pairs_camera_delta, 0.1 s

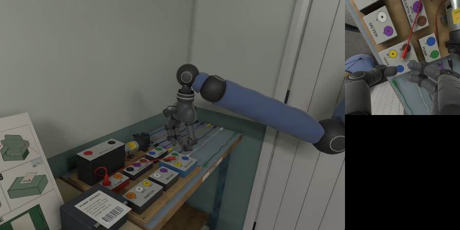R 29 116 862, -9 94 33, -52 -32 79, 21, tips 0 -23 158, 15 21 160, -15 20 160. Base. Camera 1304, 8 -94 -33

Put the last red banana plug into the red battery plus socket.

position x=-14 y=+7 z=-3 rotation rx=-0.5 ry=+5.2 rz=+1.8 grip=+1 thumb thumb_x=+0 thumb_y=+0 thumb_z=+1 index index_x=+0 index_y=+0 index_z=-1 middle middle_x=+0 middle_y=+0 middle_z=+0 | base forward=+0 left=+0 turn_left=+0.0
